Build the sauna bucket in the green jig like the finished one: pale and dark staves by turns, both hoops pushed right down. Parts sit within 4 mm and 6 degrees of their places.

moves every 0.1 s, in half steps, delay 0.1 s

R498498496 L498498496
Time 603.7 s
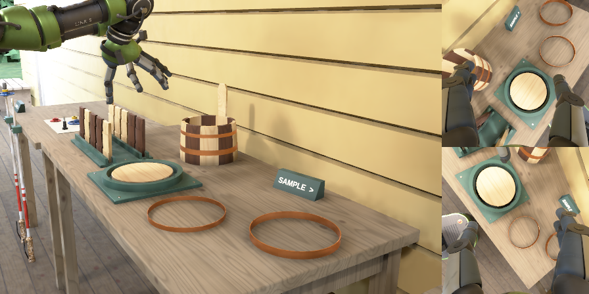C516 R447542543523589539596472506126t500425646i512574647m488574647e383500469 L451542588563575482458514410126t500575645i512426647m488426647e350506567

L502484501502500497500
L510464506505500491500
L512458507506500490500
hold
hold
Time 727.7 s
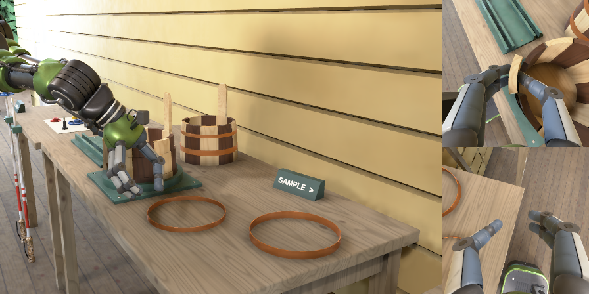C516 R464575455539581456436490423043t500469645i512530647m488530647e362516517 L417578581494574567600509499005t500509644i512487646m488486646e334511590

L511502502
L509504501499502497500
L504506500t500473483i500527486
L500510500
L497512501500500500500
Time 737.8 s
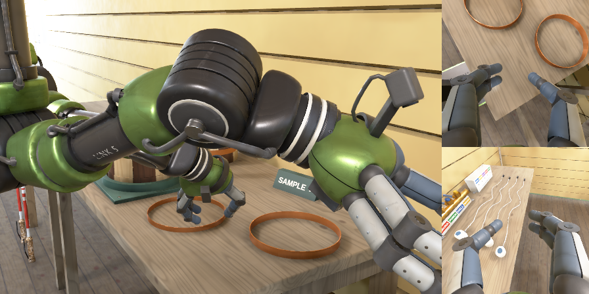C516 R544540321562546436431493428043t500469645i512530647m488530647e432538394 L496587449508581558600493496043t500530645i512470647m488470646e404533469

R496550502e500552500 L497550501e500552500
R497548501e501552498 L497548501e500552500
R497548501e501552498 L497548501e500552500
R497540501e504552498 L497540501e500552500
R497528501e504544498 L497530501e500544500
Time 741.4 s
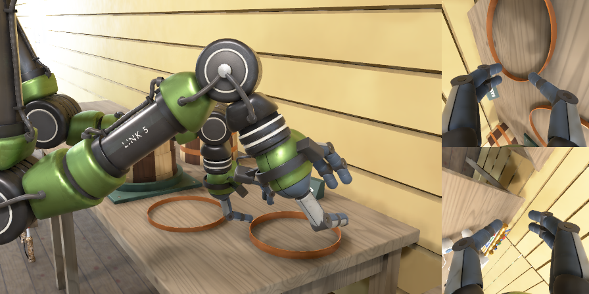C516 R540557398568560542504439579043t500469645i512530647m488530647e427555393 L521600489561571535434570473043t500530645i512470647m488470646e412549484

R503516576453420488500 L524488542463396480500
R505520578453420488500 L524488542463396480500
R506526580455420489500 L524488542463398480500
R508532584456418488500 L525486540462398477500
R509540587458418491500 L525486540462398477500
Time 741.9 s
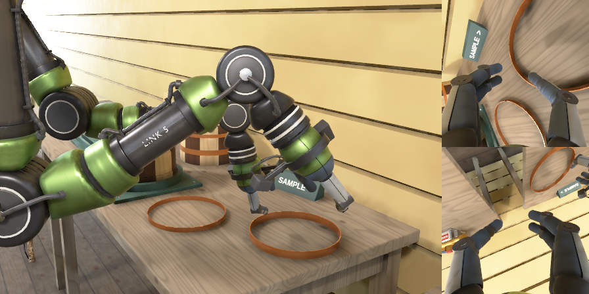C516 R541562415543573553449472581043t500469645i512530647m488530647e431555392 L527598499536576554490560421043t500530645i512470647m488470646e421545486

R511550591458418491500 L522488541459396478500
R513558592459418494500 L524488542458398480500
R515568593458416496500 L524488542456400481500
R516572591455418497500 L523490544452400483500
R515576588455420497500 L521494543449402484500
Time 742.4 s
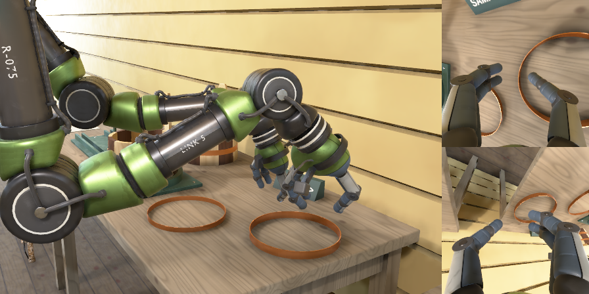C516 R543575435514588545408495539043t500469645i512530647m488530647e440555394 L532595508508589545560531427043t500530645i512470647m488470646e429540490

R512578584455422497500 L521498543448404485500
R511578579455426497500 L519504539447408487500
R508578568458434496500 L518510536451416489500
R507576555464446495500 L515520530456428492500
R502570539474462496500 L510532522466448494500
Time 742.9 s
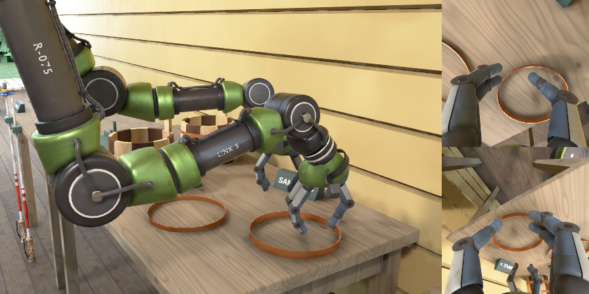C516 R546593452498599515401501484043t500469645i512530647m488530647e452553401 L537597516498600509597504478043t500530645i512470647m488470646e435535498

R502558524485476498500 L503540514477466496500
R498536511494488499500 L500530507
L499514502497492498500
hold
R498498499500500500500 L497498498500500500500
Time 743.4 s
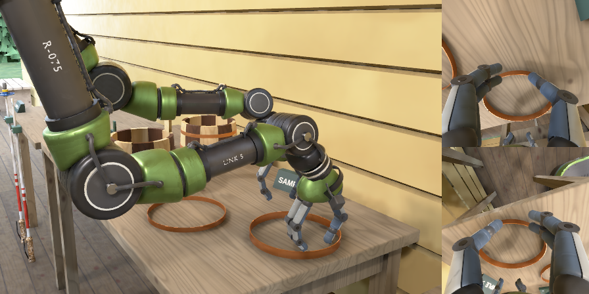C516 R547603456498600505405500470043t500469645i512530647m488530647e456552405 L538603518500600495600500498043t500530645i512470647m488470646e437533502

L497498498
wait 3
R498498499
hold
hold
R501518503 L498518503
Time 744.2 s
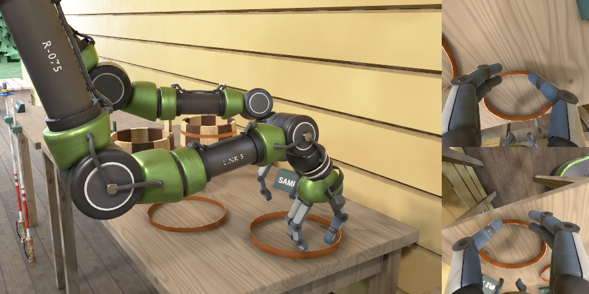C516 R547603455498600505405500470043t500469645i512530647m488530647e456552405 L538603518499600495600500498043t500530645i512470647m488470646e437533501

R500538507 L499536506
R500550512 L498548503
R497548512 L499548497
R496536514 L499536490
R495522516 L499522486
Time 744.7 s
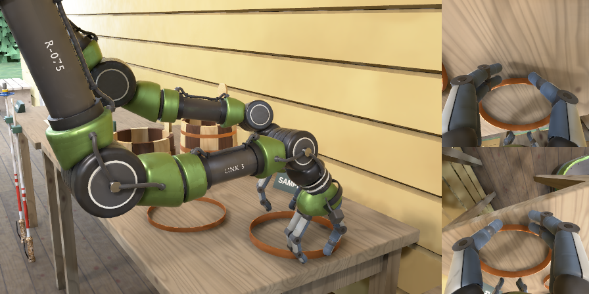C516 R547611457498600505405499470043t500469645i512530647m488530647e457552406 L538611518499600495600501498043t500530645i512470647m488470646e440531502

R495510516 L500508481
R495502516 L501500482
R495498513 L500496484
R496494511 L500494488t500501500
R497488510t500499501 L499488490
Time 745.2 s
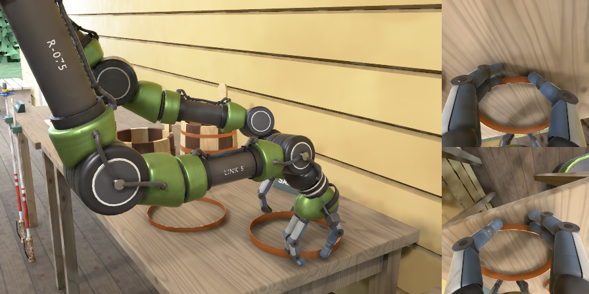C516 R547613460498600505405499470043t500470645i512530647m488531647e457551407 L539613515499600495600501498043t500530645i512470647m488469647e441530501

R497478510 L496478491m500501500
R497456510 L495458492m500502500
R493436512 L492438493
R486412520t500498500m500498499 L486416501t500502501
R475400527m500497499 L478402510m500503500
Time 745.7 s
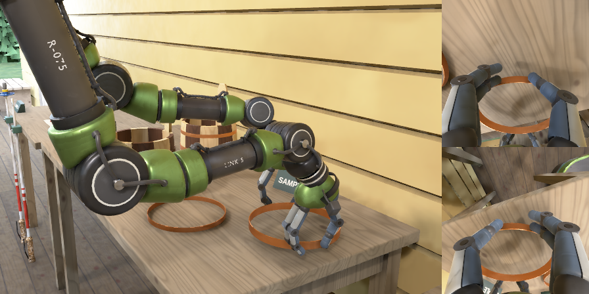C516 R546604461498600504405499469044t500470646i512530647m488532647e457551407 L538604516500600496600500498044t500531645i512470647m488469647e437534500

R463398538 L463400522496498500500
R451404550504500500500t500498500 L453406532
R438414565506498501500t500498500m500497500 L435416547494498499500
R426422577506496501500 L420424559494496499500t500501500
R415430587506496501500t500498500 L408434568493494500500m500503499
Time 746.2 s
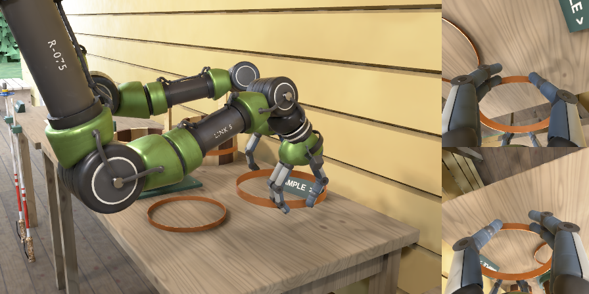C516 R538586469498600506405500469044t500469645i512530647m488531647e455551408 L529586524501600494600499499044t500531646i512470647m488469647e430539502

R411436591506494501500m500496500 L400440573493492500500
R409444594506492501500 L395446575493492500500
R410448595506490501500 L392452575495490501500
R412450596506488501500m500497499 L393454574496488500500t500501499
R414450598503488502500 L393454574497486501500
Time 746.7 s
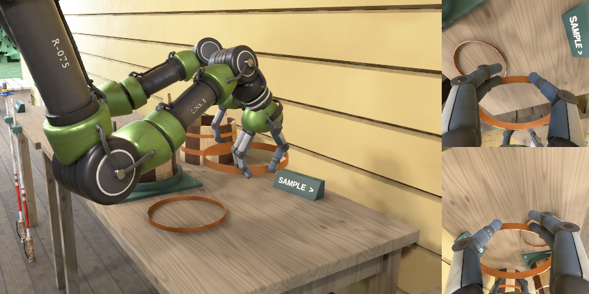C516 R519574487497600508407501463044t500468645i512530647m488530647e453551414 L508574542502600491600499505044t500532646i512470647m488470646e417545507

R415448596503488502500 L394452572497486501500m500503500
R415444596502486501500 L392448571499486502500
R416438594503486502500 L396442568499486502500t500500501
R418432593503486502500 L395438566499484502500
R423426589503486502500 L400430562497484501500
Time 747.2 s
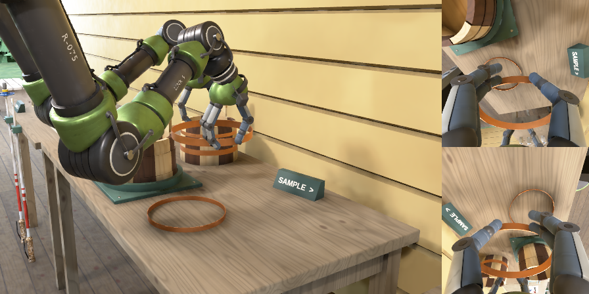C516 R502563506496600508411500454044t500468645i512530647m488530647e452548424 L485563559503600491599499515044t500532645i512470647m488470647e408547512

R425418586502484501500 L404422559497484501500
R426414584502484501500t500499501 L408416557497486501500
R426412584502486501500m500496500 L408416557499486502500
R422420588503488502500t500500501 L406422560499486502500t500500499m500504499
R415432591503488502500 L401434564500486500500
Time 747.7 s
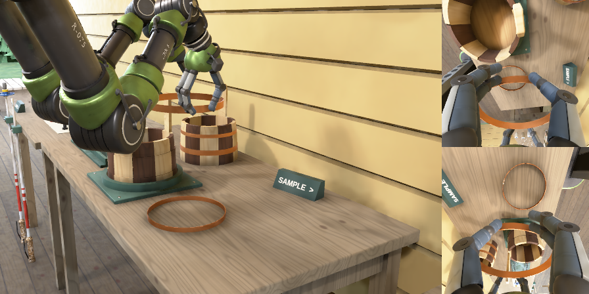C516 R487547524495600507417500444044t500469646i512530647m488531647e451540440 L464547575504599490596499526044t500531646i512470647m488470647e404546520

R408448596503488502500m500495499 L395452570500488500500
R404464599503490499500t500499500 L394468572498490499500t500499500
R405478592503492499500t500499499 L400482570497490501500
R412490585502494501500 L411492563
R426496570503496502500 L428500550500494500500
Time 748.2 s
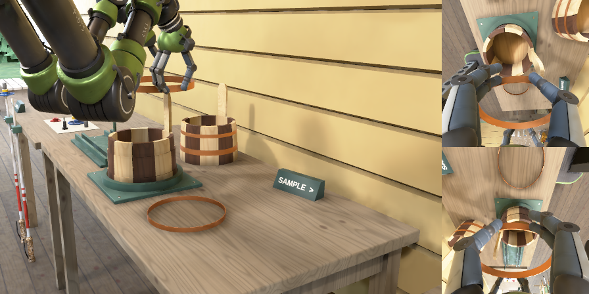C516 R469539543495600507422500437044t500469646i512530647m488531647e446530455 L441539592505599490594499535044t500531645i512470647m488470646e398542532

R442500554m500495499 L446504535
R463500534 L469502517
R480496518503500502500 L487500502
L500498493m500505500
Rm500494499
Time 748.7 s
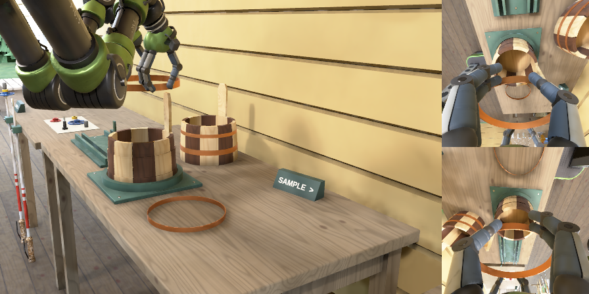C516 R461539552494600507423500436044t500469645i512530647m488531647e442525461 L432539600505599491593499536044t500531645i512470647m488469646e393541536

R493496503
hold
R491496504 L501498491
R484492511t500500501 L495496497m500505499
R475494518 L486498503
R472516523 L481520508
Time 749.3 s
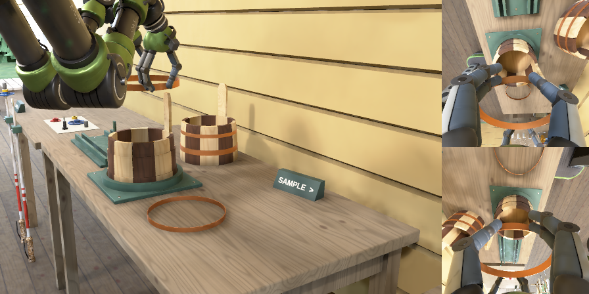C516 R460539553494600507423500436044t500469646i512530647m488530647e441525461 L431539600505599491593499536044t500531645i512470647m488470647e393540536

R472548523 L480550509
R477584519 L486588503
R482610515 L491612499
R488622509m500493498 L497626493
R491620507504500500500t500500499 L501624491
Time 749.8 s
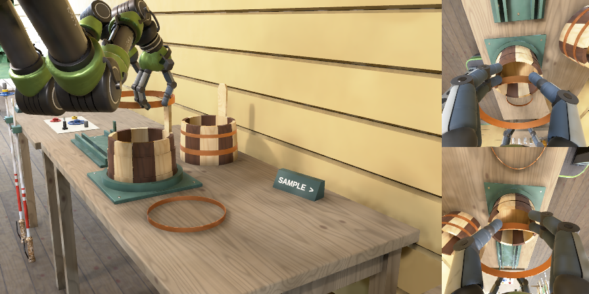C516 R456555556494600507423500436044t500469646i512530647m488530647e439527460 L427554604504599491593499536044t500531645i512470647m488470647e390543532

R493602503 L503606488t500498500
R493578503 L503582488
R492544505m500494499 L503550488
hold
R492500505
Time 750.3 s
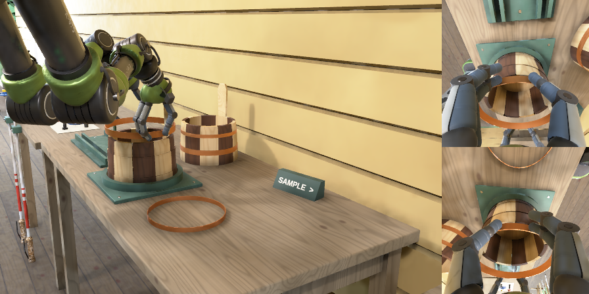C516 R456574556494600507424500435044t500468645i512530647m488530646e439531455 L427573604504599491593499536044t500531646i512470647m488470647e388547524

hold
Lm500505499
hold
R493498503 L503504488
R495504501 L504510489
R496518502t500501501 L505522487
R495528504 L504532489
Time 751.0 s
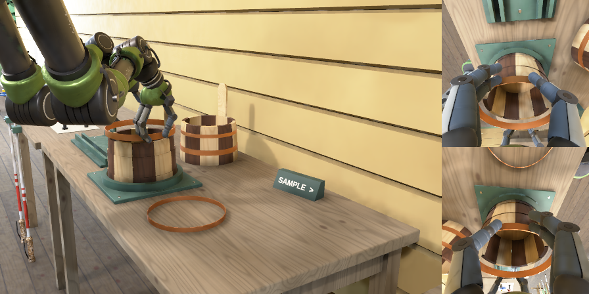C516 R456575556494600508424501435044t500468645i512530647m488530646e439532455 L427575604505599491593499536044t500531646i512470647m488470647e388548523

R495536504m500494500 L503542488
R492538505 L503546488
R492536505t500501500 L503542488
R492530505 L502536489
R494520506 L503526490
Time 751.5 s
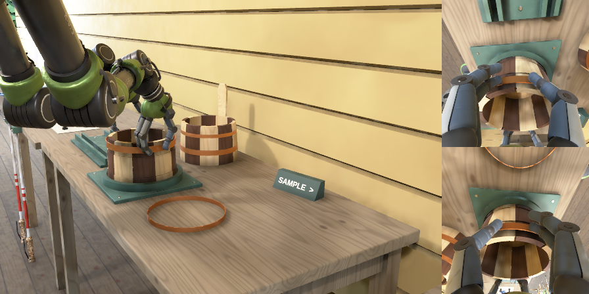C516 R456584556494600507424500435044t500469646i512530647m488530647e439533454 L428583604504599491593499536044t500531646i512470647m488470647e387549521

R494514506t500501499 L503520490
R494506506m500493498 L504514489
R495502504 Lm500506499
L503504488
hold
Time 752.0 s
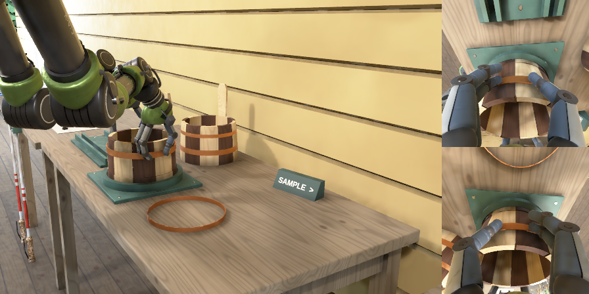C516 R456588556494600507424500435044t500469645i512530647m488530647e439533454 L428587604505600491593499536044t500531646i512470647m488470647e387549520

Lt500499500
hold
Rm500494499
R494496506 L502502489
R494506506 L502514489
R494520506 L502528489
R495536504505500503500 L502542489494498499500
R495544504509500505500 L502550489492498498500
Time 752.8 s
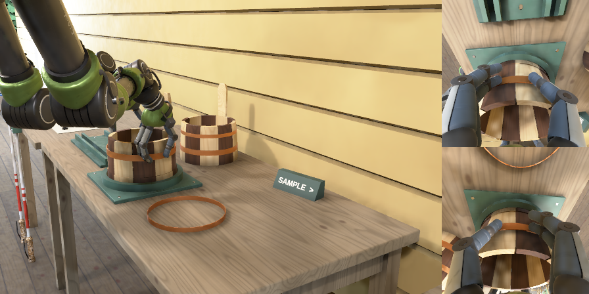C516 R456590556494600507424500435044t500469645i512530647m488530647e439533454 L428589604505600491593499536044t500531646i512470647m488470647e387549520

R495544504 L502550489493500496500
R493538503 L503546490495500497500
R494528506 L504536489
R494522506 L504528489
R494516506 L503522488
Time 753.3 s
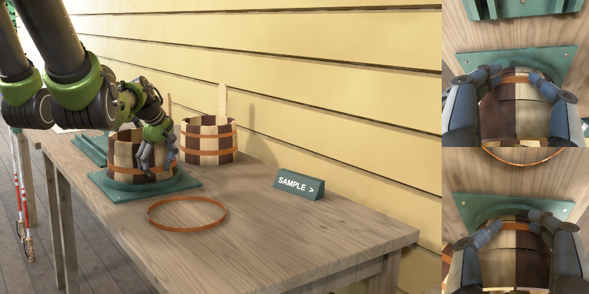C516 R456600556492599510424501435044t500469645i512530647m488530647e439533453 L428599604506599488593499537044t500531646i512470647m488470647e386549520

R494510506t500502500 L503518488t500498499
hold
hold
R495502504 Lm500506499
hold
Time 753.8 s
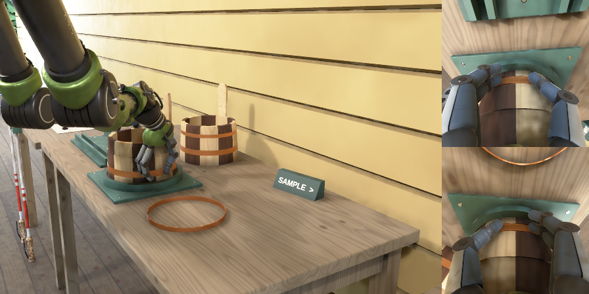C516 R456602556492599510424501435043t500469645i512530647m488530646e439533453 L427602604506599488593499537044t500531645i512470647m488470646e386549520

Lt500499500
Rt500498501i500503500m500498500 L503506490t500502500i500497500m500503499
R498498499t500497501m500499500 L500502496t500503500
R502492492t500497500i500503500 L493494503t500503501m500502500
R508480484503502502500t500497500m500500501 L487478513497500498500t500503501
R512468477505502503500t500497500m500501500 L484458523495500497500t500503501m500501500
R514450473507500504500t500499500m500502500 L483428525493500496500t500501500m500498500
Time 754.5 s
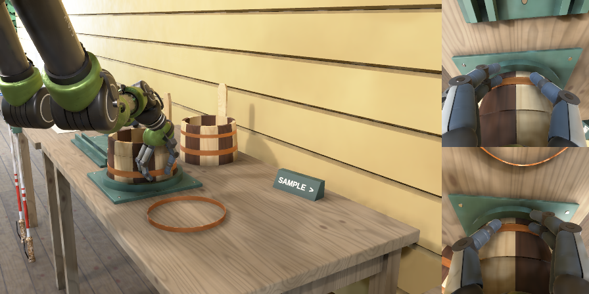C516 R457601555492599511424501435047t500466646i512532647m488529646e440534452 L427601605506599487593499537047t500534645i512468647m488471646e386549521

R511440474507500504500m500503500 L484406519492500493500m500496501
R509434477506498501500 L492392509497504493500t500499500
R505438480504496500500 L499396495503510495500
R499450478505490496500 L513410475513522498500
R494464475505484491500 L524428452520534502500
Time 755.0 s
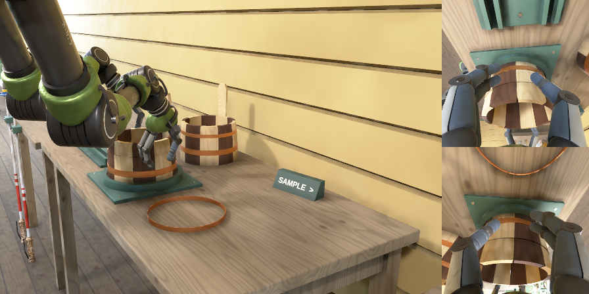C516 R459588550490598516424503435050t500465646i512533647m488532647e440540443 L425580608510598484594495533049t500534646i512468647m488468647e386546528

R488482465504474481500 L543446421524550507500
R485494451504470474500 L558458395525560513500
R487504432501472471500 L576472377525564517500
R497506412499482474500 L589480371524562519500
R513510396496502484500 L601490374520552517500
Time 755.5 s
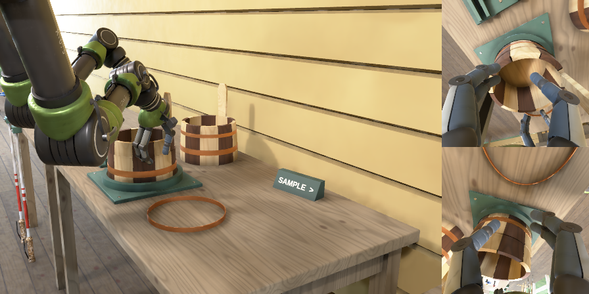C516 R457585542500598518438514423050t500465646i512533647m488532647e438546433 L434571592501600499600499498049t500534646i512468647m488468647e389550518

R531514386491520495500 L610498379517540515500
R546518381490538506500 L616506388514526511500
R553520380489548510500 L616516392511518509500
R557522381488556512500 L608530401508508502500
R558526383487560513500 L595544412501500498500
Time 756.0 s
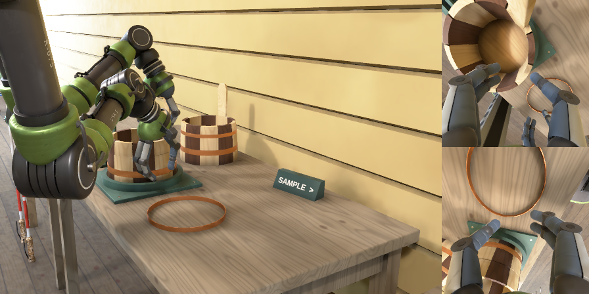C516 R464588518506599512428513432050t500465646i512533647m488532647e437552415 L458571567491599514595513470049t500534646i512468647m488468647e395552507

R557530389487562513500 L579570426493490491500
R552534398488560512500 L564592440486482489500
R545538413491552507500 L548612454480476486500
R536544428492542505500 L534618467479474485500
R524546452495530501500 L520608479484478488500
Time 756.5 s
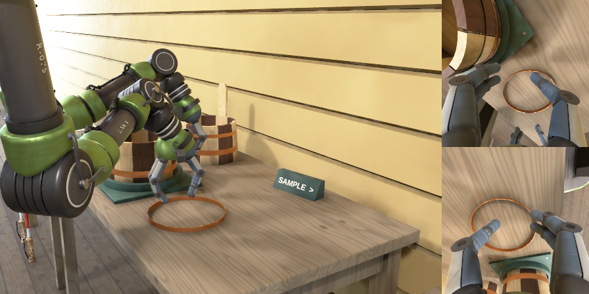C516 R476595495500600503405501470050t500465646i512533647m488532647e437554405 L476587551494599508597508476049t500534646i512468647m488468647e395553501

R514546469496518502500 L510586487489486491500
R506530485 L503552495496492495500
hold
hold
R498500499
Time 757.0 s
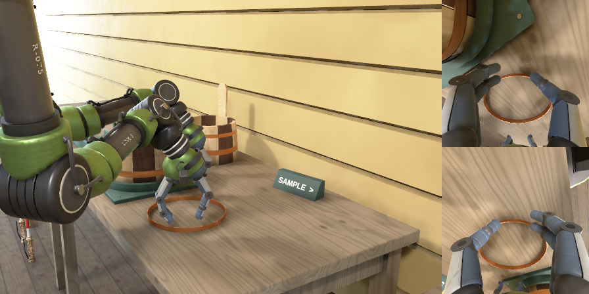C516 R480603488498600500401498483050t500465646i512533647m488532647e437555403 L479604548499600500599501487049t500534646i512468647m488468647e393553499

hold
R498502499 L498502499
R499518497499502497500 L499516497
R499536497 L499534497
R500550500 L500546493
R499550506 L499548490
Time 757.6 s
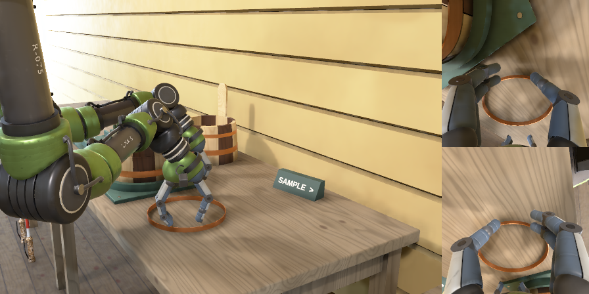C516 R480606488499600500401499484050t500465646i512533647m488532647e437555403 L479607548499600500599501487049t500534646i512468647m488468647e393553499

R498536511 L499536486
R498522515 L499522483
R500508516 L500510481
R500504516 L498504480
R499502513 L497502482
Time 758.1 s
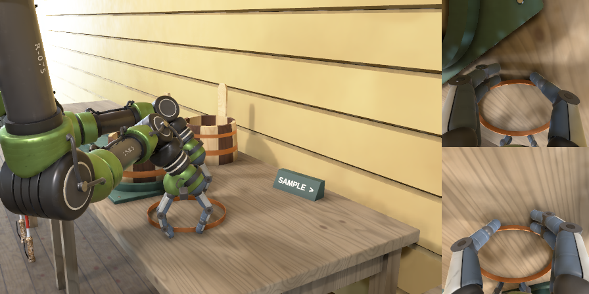C516 R480614490500600500401500484050t500466646i512533647m488532646e438554405 L479614546499600500599501487049t500534646i512468647m488468647e392554497

R498500511 L499500486
R499494509 L498494487t500501500
R499482509 L497484489
R498462508 L497464489m500501499
R498438508 L496442491
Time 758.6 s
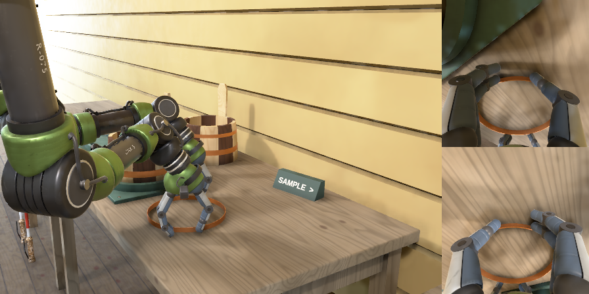C516 R480613491500600499401499484050t500466646i512533647m488534647e438554406 L479613544499600501599501486049t500533646i512468647m488466647e391554497

R497412510 L495416492t500502500
R495390513 L494394494
R493370519504500500500m500498500 L493376500
R490360524506500501500 L487366506495498501500m500502500
R489358531509496501500m500497500 L480364514490494501500t500502500
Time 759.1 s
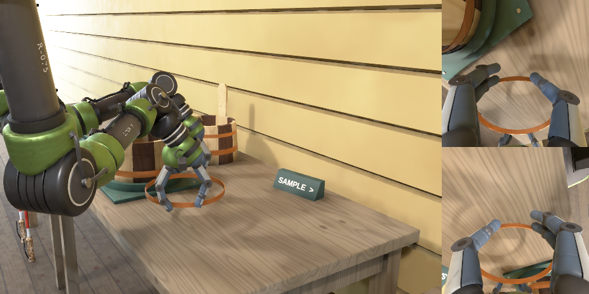C516 R479595492500600499401499484050t500466646i512533647m488535647e438554408 L478595545500600501599501486049t500533645i512468647m488466646e392554497

R487360537509492501500 L472366520488490500500
R485370549511486502500 L458374531488484500500m500503500
R484378562511480502500t500499499m500496499 L446382544488478500500t500502500
R480390577512474503500 L432394555488472500500
R478398587511470502500 L423402563488468500500t500502500m500504500
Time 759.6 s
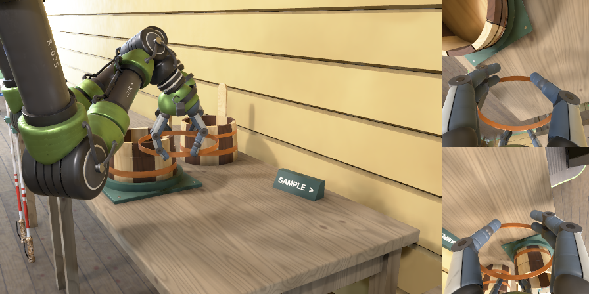C516 R476565501498600505403500474050t500466645i512533647m488534647e441550422 L470564554501600495600499496050t500534645i512468647m488466647e398551507

R476406598509466501500t500499500m500496499 L415410568490464501500
R474412606506464501500m500495499 L413416571493462500500
R470420613506462501500t500499501 L409424574496460500500
R467426618504462500500 L406432575497460501500
R462440626504464500500m500495500 L405442581499462502500
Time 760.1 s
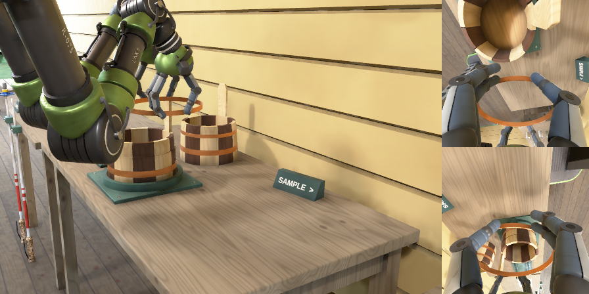C516 R472548520496600507412500452051t500466645i512533647m488534646e444543438 L454548570503599490598499520050t500535645i512468647m488467647e398548517

R454452631503466502500 L406456583499464502500
R450470631503470502500 L409474586500468500500
R447484624503474502500 L417488583500472500500
R449500605503482502500m500494499 L432504571500480500500t500500501
R457514584504488500500 L449518554500488500500
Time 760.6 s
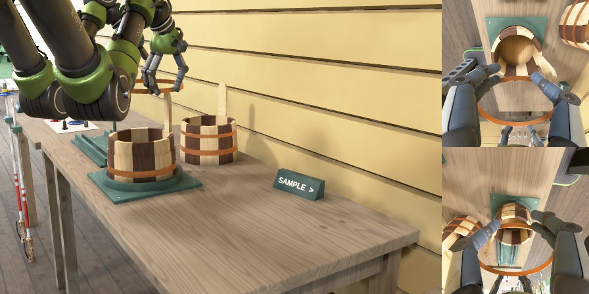C516 R464540546494600506427500431051t500466646i512533647m488534647e444529457 L434540590505599491590499544051t500535645i512468647m488467647e393544529

R466536557 L468538534500492500500
R476556537 L482558519t500499500
R482582522503500502500 L491584507
R487602513503500502500 L498606499t500499499
R490614508m500494499 L501616494
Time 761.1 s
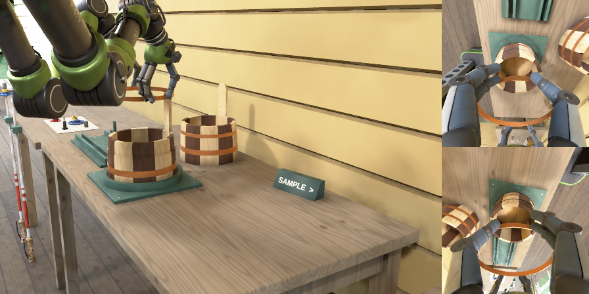C516 R459550558494600506431500427051t500465646i512533647m488533647e441525462 L426549600506599492587499549050t500535646i512468647m488467647e389545529

R490610506 L502616492
R491592504t500501500 L502598489m500503499
R491570504 L503576488
R493540503 L504544489
R493518503 L504520489t500499500
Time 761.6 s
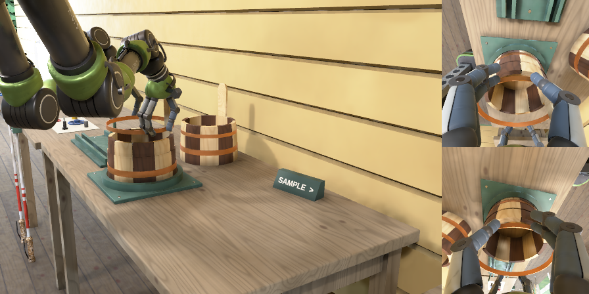C516 R458572559493600506432500427050t500466646i512533647m488533647e441529457 L425572601505600492587500549050t500535645i512468647m488467646e386549519

hold
hold
Rm500493499 L503500490
Lm500504500
R493498503 L504504489
R493504503 L506508490
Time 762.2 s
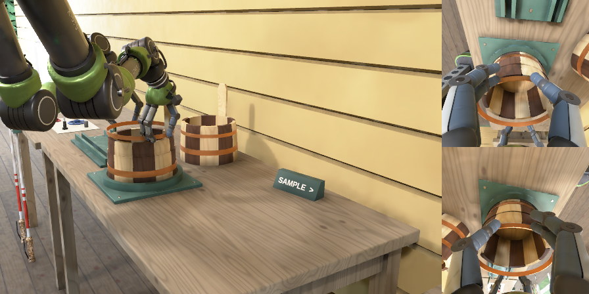C516 R459575559493600506432500427050t500466646i512533647m488533647e441530457 L425574601505600492587499550050t500534645i512468647m488467646e386550518

R493516503 L506520490
R493526503 L506532490
R493536503 L504542489m500504500
R493540503 L504544489
R493538503 L504544489t500498500
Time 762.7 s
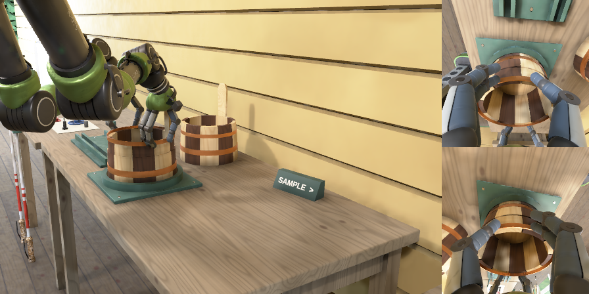C516 R459581559494600506432500427050t500466646i512533647m488533647e441530456 L425580601505600492587499549050t500534645i512468647m488467647e386551516

R492534505 L503538490
R492524505t500501499 L503530490
R492516505 L503522490
R493508503 Lt500499500
R493506503m500493500 L504508489
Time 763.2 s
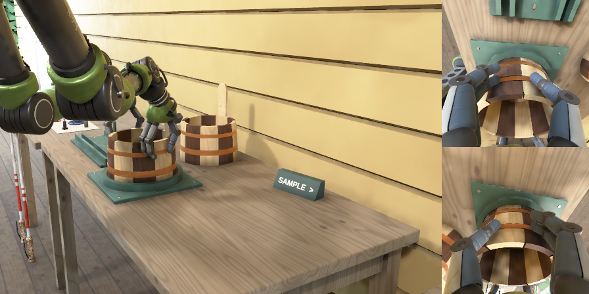C516 R459587559493600506432500427050t500466645i512533647m488533646e441530456 L425587601505600492587499549049t500534645i512468647m488466647e385551515

hold
hold
Rt500501501
Rt500496501i500505500m500498500 L503506490t500504500i500495500m500500501
R499498497505502503500t500489501i500510500m500505501 L498502496495500497500t500511500i500489500m500492500
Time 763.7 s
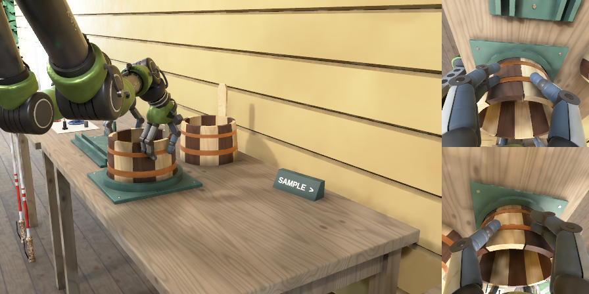C516 R459588559493600507432500427050t500466645i512533647m488533646e441530456 L425587601506600492587499549050t500534645i512467647m488467647e385551515

R504490489509502505500t500487500m500507501 L491494504491500495500t500513500i500490500m500491500
R516476477512502507500t500488500m500508501 L484482516490500494500t500512500m500490500
R523462465512500507500t500494500m500507500 L478466524491500492500t500507500m500495500
R520444458512500507500t500501500m500504499 L472452523491500492500t500500501
R510430457513500505500 L472440520492500490500t500497500
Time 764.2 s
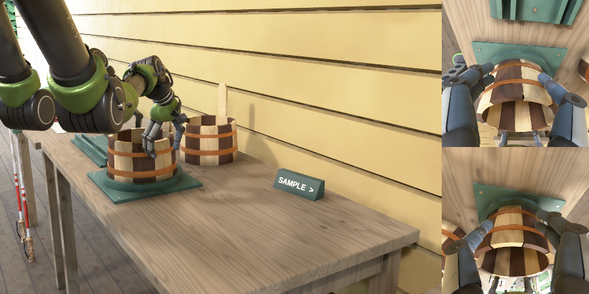C516 R461584556489598513431502427073t500452646i512542647m488542647e442535451 L423585604510599486587498550073t500548645i512457647m488457647e385550519

R498426450516500500500t500503500 L464436513493500489500
R488430442520500498500t500502500 L457436509495500485500
R480440428525500497500 L443440506497500482500
R477450418529500494500 L429444506496500479500
R476462416529500494500 L417454506496500476500
